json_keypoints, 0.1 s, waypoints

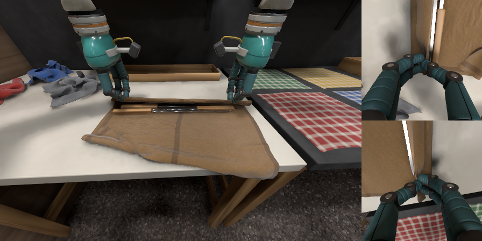R 487 -172 46, 10 0 -100, 99 -10 9, 0, tips 0 -7 146, 12 2 147, -12 3 147. L 510 151 45, 10 -1 -99, -99 7 -10, 0, tips 0 6 145, 12 -4 146, -12 -5 146. Base. Head -3 40. Camera 193 -4 212, 77 -4 -64, -5 -100 0
{"right": {"points": [475.0, -172.8, 165.9, 476.6, -171.4, 45.5, 496.4, -173.3, 47.4], "thumb": [0.0, -7.3, 145.7], "index": [11.5, 2.1, 147.2], "middle": [-11.5, 3.0, 146.9]}, "left": {"points": [498.0, 151.4, 164.4, 500.3, 151.4, 44.0, 520.1, 150.1, 46.0], "thumb": [0.0, 5.8, 144.9], "index": [11.5, -4.1, 146.1], "middle": [-11.5, -5.2, 145.9]}, "base": [0.0, 0.0, 0.000], "head": [-0.051, 0.698]}

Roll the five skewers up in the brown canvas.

{"right": {"points": [457.5, -170.9, 160.5, 458.5, -169.5, 40.0, 479.0, -171.5, 42.0], "thumb": [0.0, 18.9, 130.1], "index": [11.5, -19.8, 134.9], "middle": [-11.5, -17.8, 135.4]}, "left": {"points": [480.8, 151.4, 160.1, 480.5, 151.5, 39.7, 500.4, 150.1, 41.3], "thumb": [0.0, -17.3, 130.5], "index": [11.5, 14.0, 136.0], "middle": [-11.5, 12.6, 136.2]}, "base": [0.3, 0.0, 0.000], "head": [-0.049, 0.695]}
